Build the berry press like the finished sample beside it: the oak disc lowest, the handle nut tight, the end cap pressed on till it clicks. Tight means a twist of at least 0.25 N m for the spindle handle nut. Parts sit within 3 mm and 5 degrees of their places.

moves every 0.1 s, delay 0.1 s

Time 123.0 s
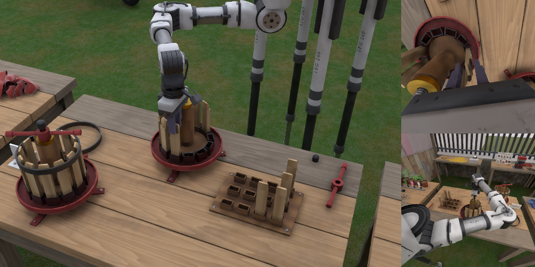C538 R483710524500600500461500408028e473658614

R509477492
R520475483
R533485471
R543498463
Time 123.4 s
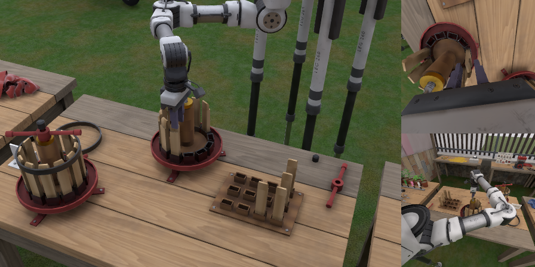C538 R487702521500600499461499408028e473653610

R548506459
R549507458
R549507458500500500500
R550507459
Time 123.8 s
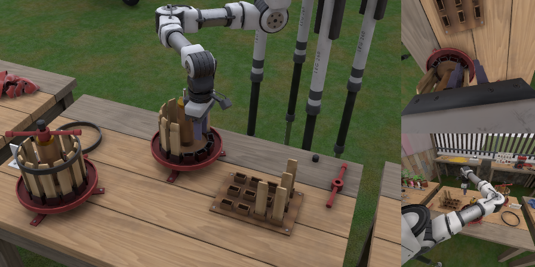C538 R505703505500600500461500408028e478652591

R550507459e526506449
R549506459e529506451
R549506459
R547507459
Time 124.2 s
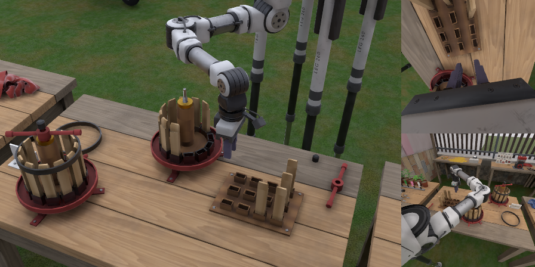C538 R526706488500600501461501408028e488654570

R543513464500500500500
R535518470
R522523482
R509526492
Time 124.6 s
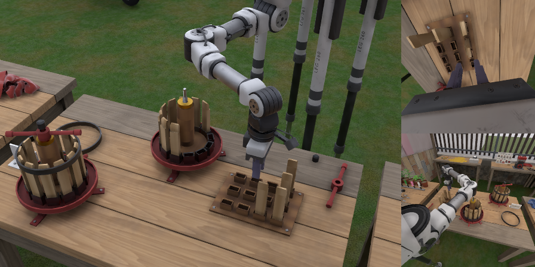C538 R543711473500600501461501408028e503655554

R500524499
R500518500
R500510500
hold
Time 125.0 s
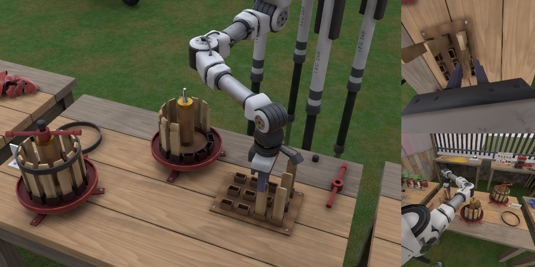C538 R546720471500600501461501408028e505660552

hold
hold
hold
R500500500500500500472
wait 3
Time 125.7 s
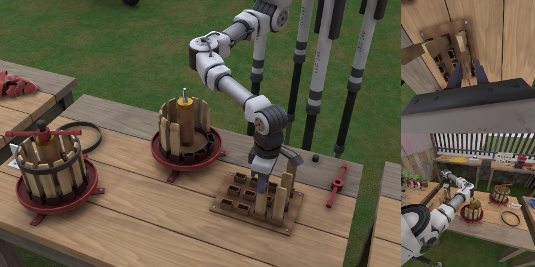C538 R546721471500600500461500408028e505660552

hold
hold
R500496500
R500489500
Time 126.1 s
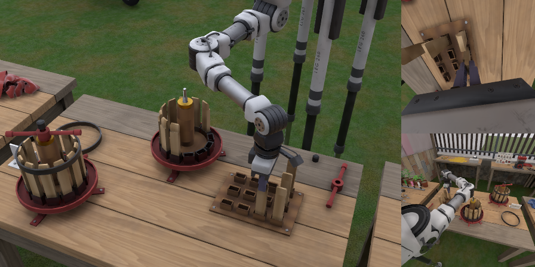C538 R546721471500600500461500408008e505660552

R500479500
R500472500
R499467503500501500500
R497462507500503500500
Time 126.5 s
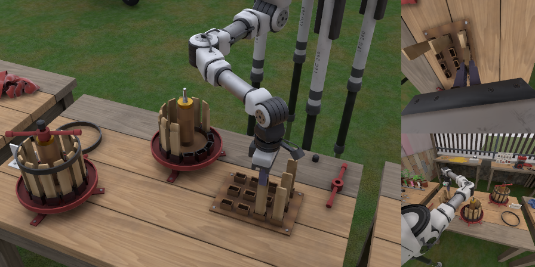C538 R546714471500600500461500408008e505656552

R490467521500509500500
R480479540500516500500
R473490555501522500500
R471493560501524499500e460499551
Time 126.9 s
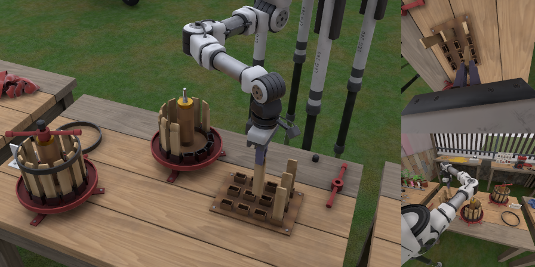C538 R542701480499600500450499413008e498650559

R471493560501525499500e463501555
R471494561501525500500
R471493561501525500500
R471493561501525500500
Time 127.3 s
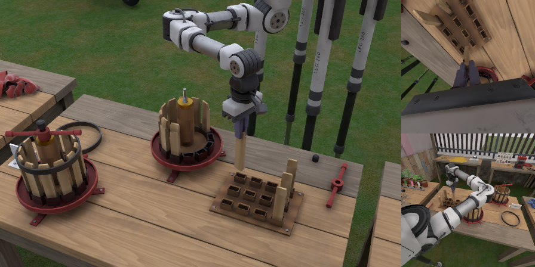C538 R528698507499600500421500439008e480648587

R471493560500525500500
R471493560501525500500
R473496557501523499500e491501565
R476500551501521500500e495505559
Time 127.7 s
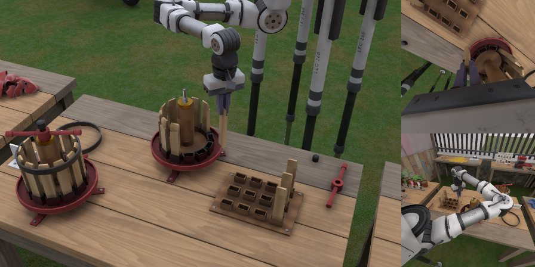C538 R518695529499600500406499466008e474647607

R482507537500515500500e499507544
R490513519500508500500
R497514507
R499508501
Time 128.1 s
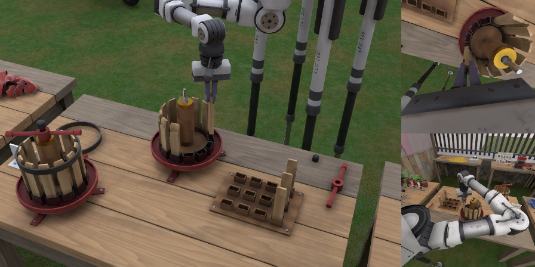C538 R510697545500600500401500487008e473649626

hold
hold
hold
hold
R500503500
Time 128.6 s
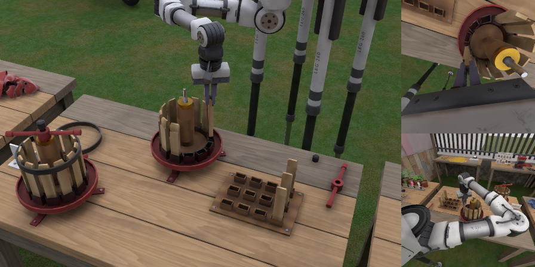C538 R510699545500600500401500487008e473650627

R501507500500501500500
R501510500
R500512500
R500515500
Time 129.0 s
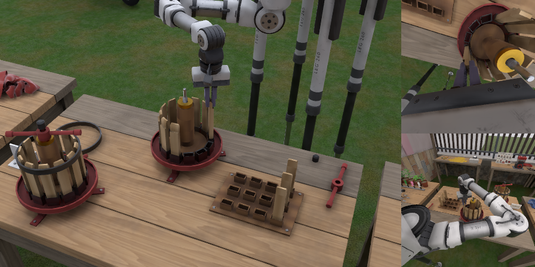C538 R510702545500600500401500488008e473651627

R500517500
R500516500
R500513500
R500507500
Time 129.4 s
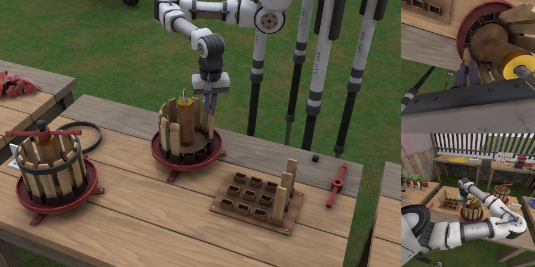C538 R510709545500600500401500488008e473654627

hold
R500500500
hold
R500500500500500500520
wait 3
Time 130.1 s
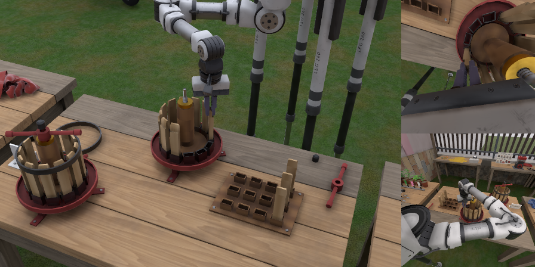C538 R510710545500600500401500488008e473655627

hold
hold
hold
hold
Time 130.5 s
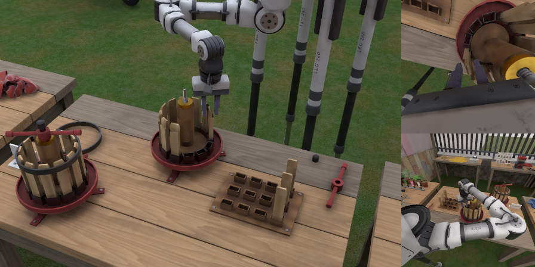C538 R510710545500600500401500488028e473655627

hold
hold
R500493500
R501485499500499500500
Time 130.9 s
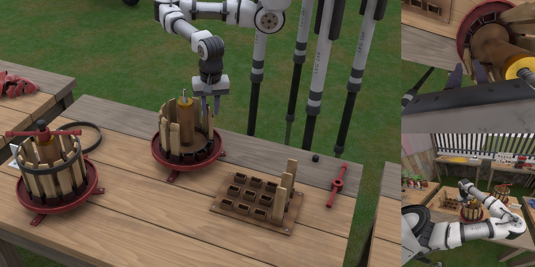C538 R510710545500600500401500488028e473655627

R507477493500496500500
R516475486500492500500
R530485475500485500500
R542499465500479500500
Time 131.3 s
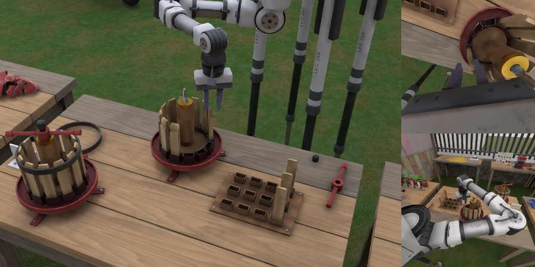C538 R513702542500600500402500483028e473651623

R548507460500476500500e508505434
R548508459500476500500
R548507459500476500500
R548507459500476500500
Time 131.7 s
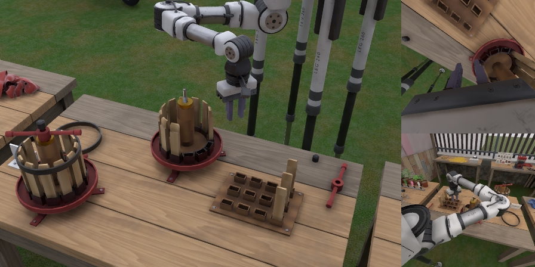C538 R531703527499600500412500452028e476651598

R548507459500475500500
R548507459499475500500
R548507460499476499500
R547508461500477499500
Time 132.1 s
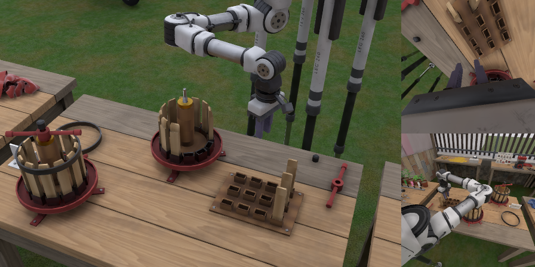C538 R551706510499600501434500425028e487652573

R540512466500480500500
R531518474499484500500
R517523485499491500500
R506525494e504517495
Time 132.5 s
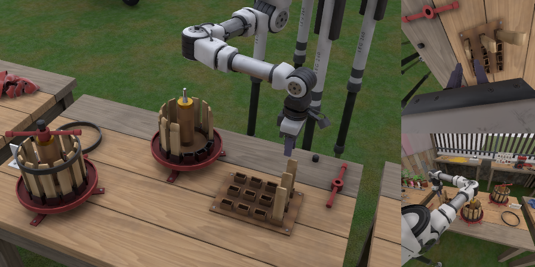C538 R568711496499600501458501409028e501654556

R500523499
R499518500
R499510500
hold
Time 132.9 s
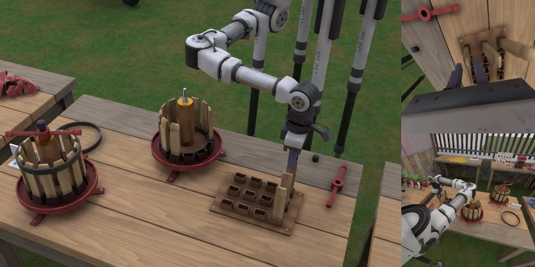C538 R570720495499600501461500408028e502659554

R500500500
hold
R500500500
hold
hold
R500500500500499500472
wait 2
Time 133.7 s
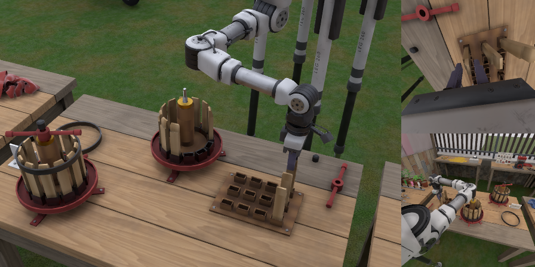C538 R570721495499600500461500408028e502660554

hold
hold
hold
R500496500
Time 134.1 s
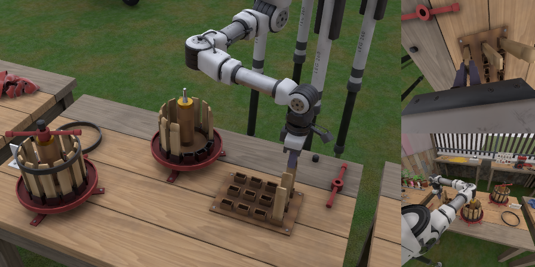C538 R570721495499600500462500408008e502660554

R500488500
R500479500500501500500
R500472500
R498467501500503500500
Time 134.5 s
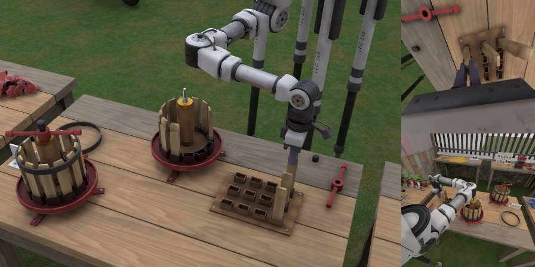C538 R570716495499600500461500408008e502658554

R494463502500506500500
R483469507500516500500
R469481512500529500500
R458491515500540500500
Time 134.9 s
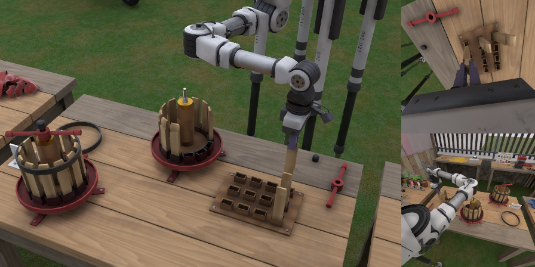C538 R567703496499600500451500413008e500650556

R453495517501545500500
R452495518501547500500
R452495518500547500500e476496537
R452495518500547500500e478497538
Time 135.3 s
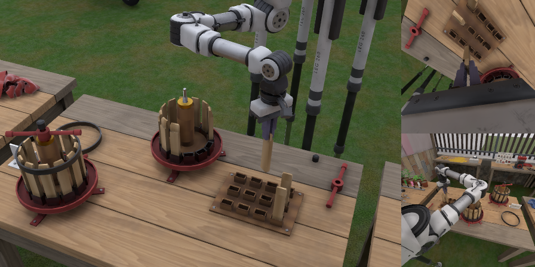C538 R548700503500600501410500457008e489647570

R452495517500547500500e481496537
R452494517501547500500
R452494518501547500500
R451495518500547500500
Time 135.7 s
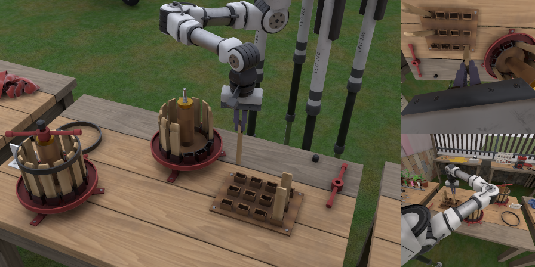C538 R529698510500600501402500522008e481646586

R451495517500547500500
R452494517500547500500
R454494517500546500500
R458497516500542501500e496496527
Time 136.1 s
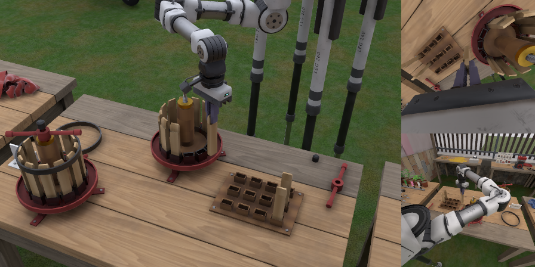C538 R509695517501600501438500578008e476642601

R464501513501535501500
R475508509501524500500
R487514505500513500500
R496514502
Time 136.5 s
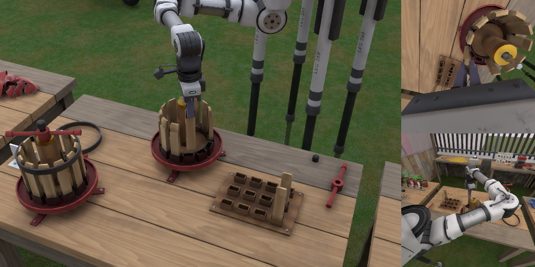C538 R494696522500600501483499599008e475641610

R499507500
R500502500500500500500
R500500500
R500500500
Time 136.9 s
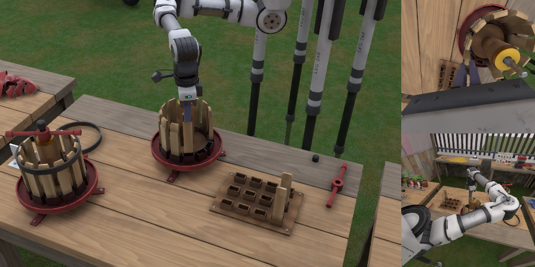C538 R493700523500600501487499599008e474643611

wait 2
R500504500
R500507500
R500510500
R501512500
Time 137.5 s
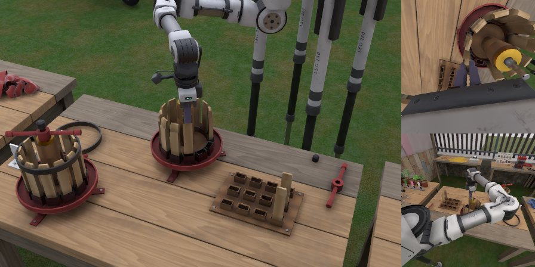C538 R493701523500600501487499599008e474644611

R501515500
R500517500
R500516500
R500513500
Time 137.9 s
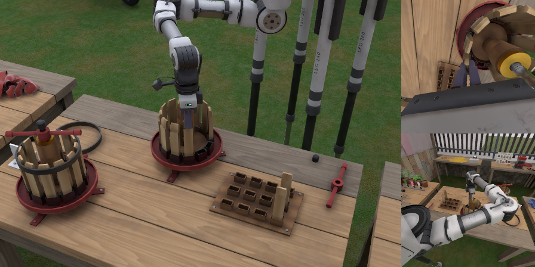C538 R493707523500600501487499599008e474646611

R500507500
R500503500
hold
hold
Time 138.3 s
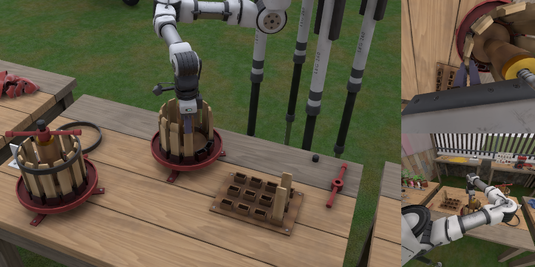C538 R493710523500600501487499599008e474648611

R500500500500500500520
hold
hold
hold
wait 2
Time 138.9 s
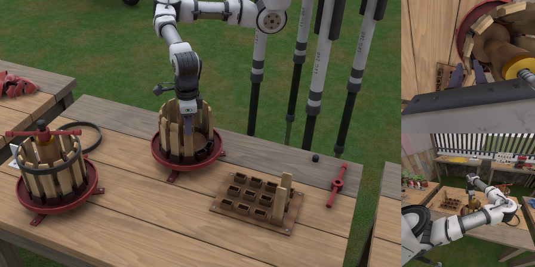C538 R493711523500600501487499599028e474648611

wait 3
R500492500
R501484499500499500500
R506476496500493500500
R514475492500484500500
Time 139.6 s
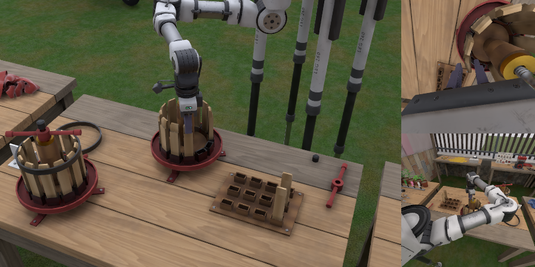C538 R493707523500600501487500599028e474647611

R526485484500472500500
R537498478500462500500
R542505474500456500500
R543505474500454500500e509508461
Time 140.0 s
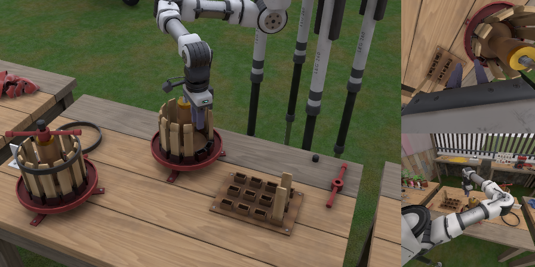C538 R503701517500600501453500588028e476644603

R543505474500454500500e511510460
R543505474500454500500
R543506474500454500500
R544505475500454500500
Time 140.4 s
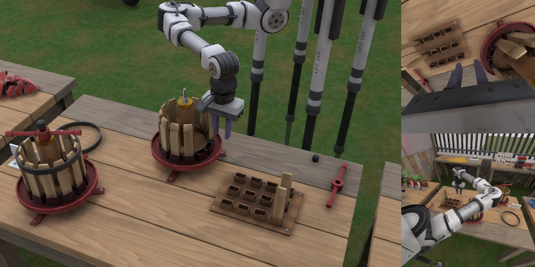C538 R520703506500600501409499541028e480648586

R543505474499454500500
R543505474499454500500
R543505474499454499500
R544505474500454499500
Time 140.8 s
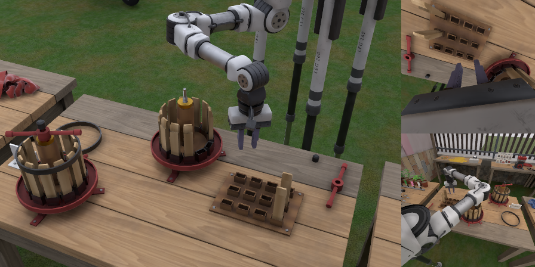C538 R538705496499600501403499476028e488649570

R543505475500455500500
R541506476500457500500
R535509479499462500500
R527514483499470500500
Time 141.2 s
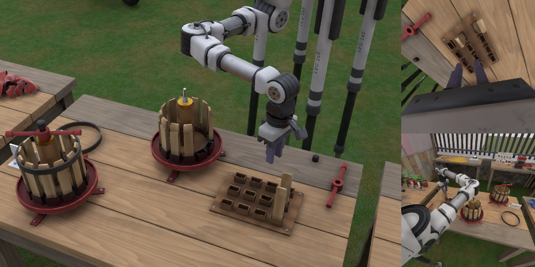C538 R556708485500600501436501423028e500651556

R516521490499483500500
R507526496500493499500
R501525499
R499520500e499513500
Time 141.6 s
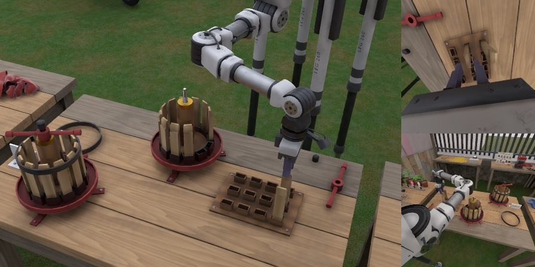C538 R564716481500600501461500408028e507656550

R500511500e499508501
Re499503501
hold
hold
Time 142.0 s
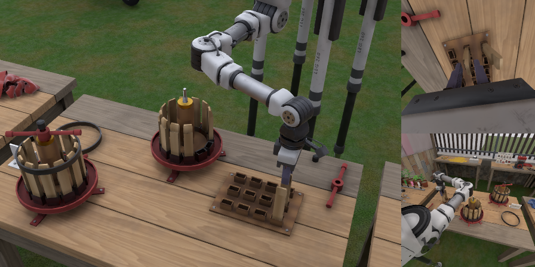C538 R564721481500600501461501408028e506659550

hold
R500500500500500500472
hold
hold
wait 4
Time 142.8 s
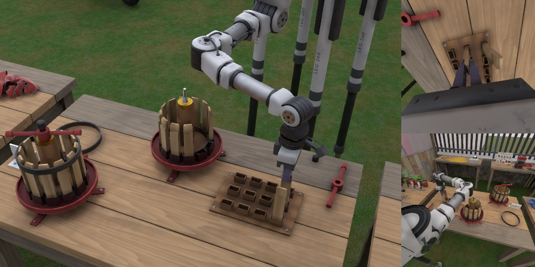C538 R564721481500600501461501408008e506659550

hold
R500496500
R500489500
R500480500
R500472500
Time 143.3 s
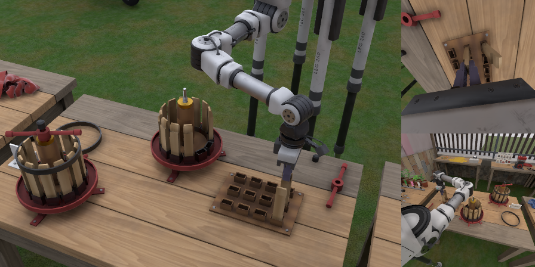C538 R564719481500600501461501408008e506658550

R498466502500501500500
R495463505500504500500
R485468514500512500500
R471480528500524500500
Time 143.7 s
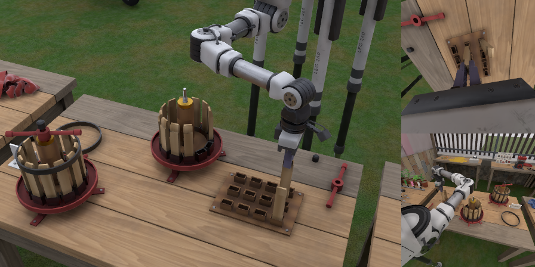C538 R563706481500600500459500409008e506651552

R460489540500533500500e462496539
R454492545500537500500
R453493546501538500500
R453494547501539500500
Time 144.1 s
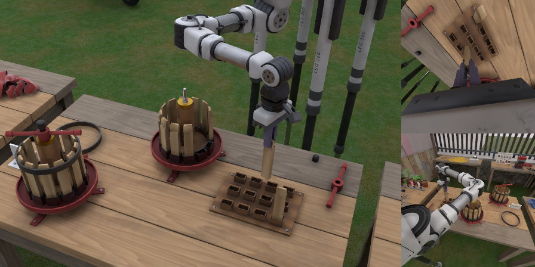C538 R548700496500600499426500433008e492648566

R453493547501539500500
R453492547500539500500
R453492547501538500500
R454493546501538500500
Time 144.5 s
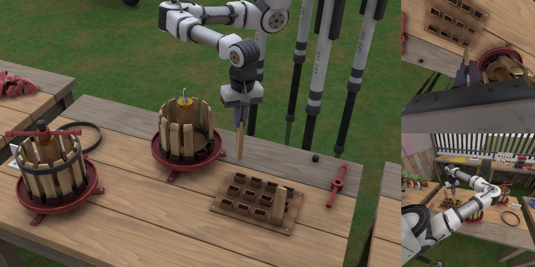C538 R529697515500600499402500482008e479645590

R458496541501534500500
R465501534500528500500
R476507524500520500500e496506534
R487513512500511500500
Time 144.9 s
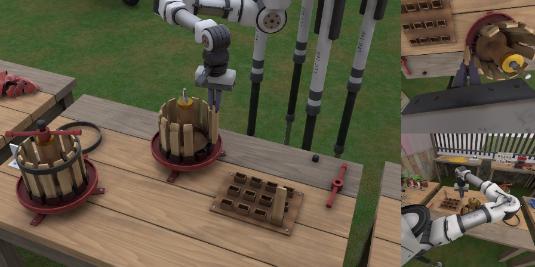C538 R512695532500600500404500530008e474643613

R495514504
hold
hold
hold
